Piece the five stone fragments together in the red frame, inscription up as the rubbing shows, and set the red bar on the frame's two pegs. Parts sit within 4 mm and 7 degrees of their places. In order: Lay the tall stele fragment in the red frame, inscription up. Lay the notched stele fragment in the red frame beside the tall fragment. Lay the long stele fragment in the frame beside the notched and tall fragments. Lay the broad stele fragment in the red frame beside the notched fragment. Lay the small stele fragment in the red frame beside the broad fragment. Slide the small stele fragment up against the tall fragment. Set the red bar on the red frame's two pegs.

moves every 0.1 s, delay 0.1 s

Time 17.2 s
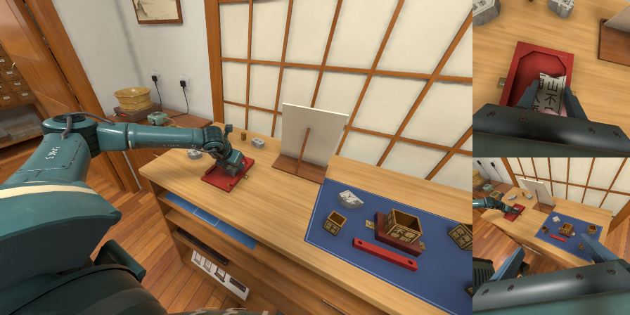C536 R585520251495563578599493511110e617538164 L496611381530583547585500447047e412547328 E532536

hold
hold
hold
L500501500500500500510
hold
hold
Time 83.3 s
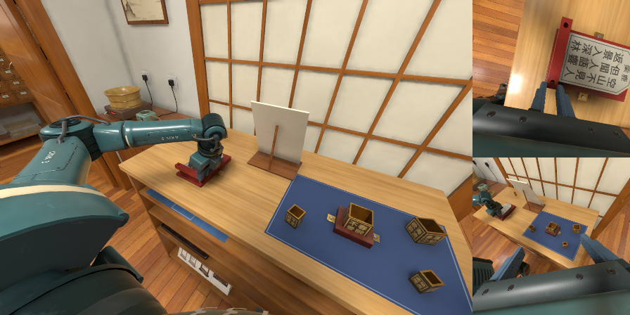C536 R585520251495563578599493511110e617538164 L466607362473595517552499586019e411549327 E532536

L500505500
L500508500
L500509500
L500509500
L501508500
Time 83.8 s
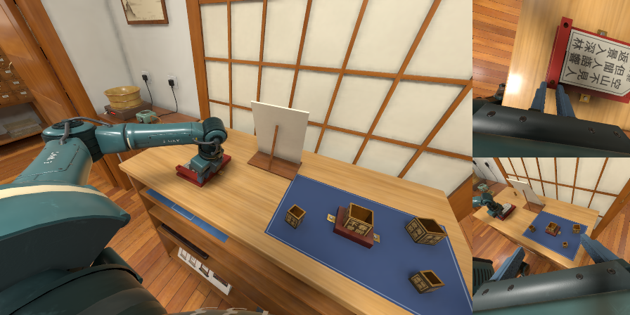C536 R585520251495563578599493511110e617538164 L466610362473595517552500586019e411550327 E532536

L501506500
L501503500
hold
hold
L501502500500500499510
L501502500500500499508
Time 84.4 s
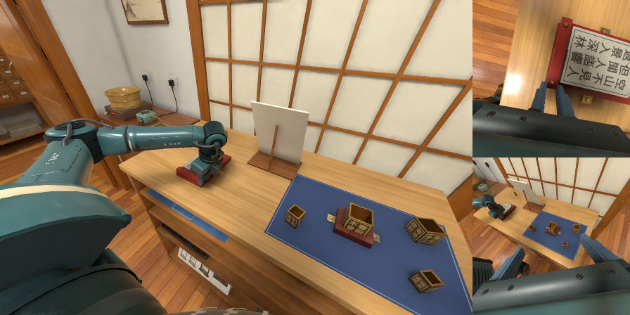C536 R585520251495563578599493511110e617538164 L466612363473595517552499586019e411551328 E532536

L500502500
hold
hold
hold
L501486500
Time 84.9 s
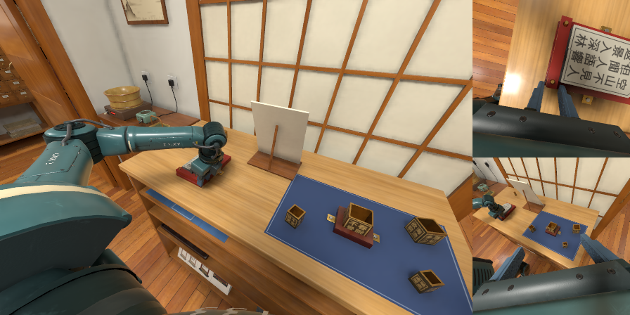C536 R585520251495563578599493511110e617538164 L467613362474595517552499586027e411551327 E532536

L502471498500500500540
L505459491500500500540
L508454484499501500540
L510453480500500500540e505485504
L510457478500500501532e506482505
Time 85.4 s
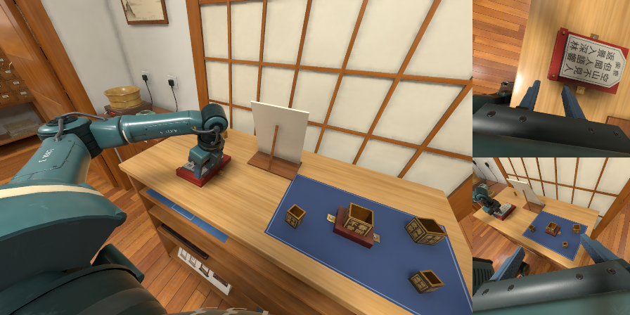C536 R585520251495563578599493511110e617538164 L469597359474595517552499585047e411547328 E532536

L509466480e507482503
L507476485e506484503
L503487492e502491501
Le500496500
hold
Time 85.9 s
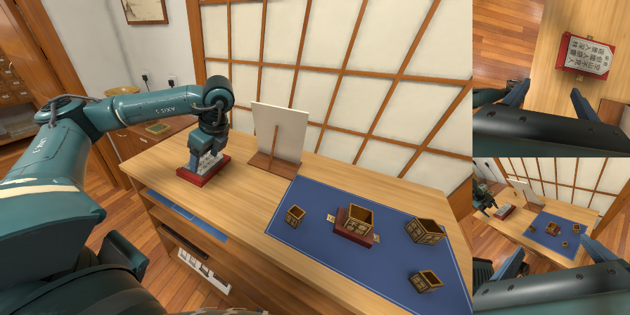C536 R585520251495563578599493511110e617538164 L473581350473595517552499585079e414539330 E532536

L500500500
hold
hold
hold
hold
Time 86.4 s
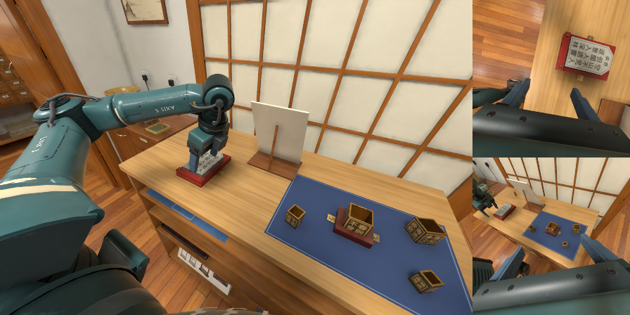C536 R585520251495563578599493511110e617538164 L473581350473595517552499586079e414539329 E532536

hold
hold
hold
hold
hold
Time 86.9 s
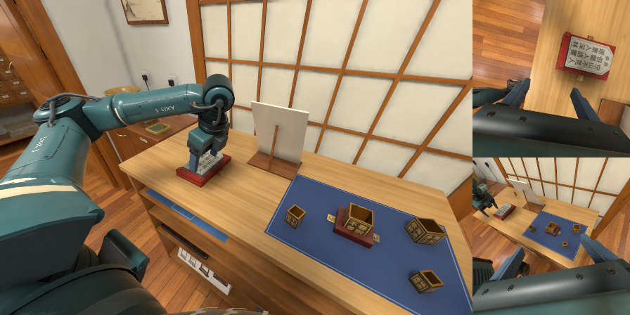C536 R585520251495563578599493511110e617538164 L473581350473595517552500586079e414539329 E532536

done
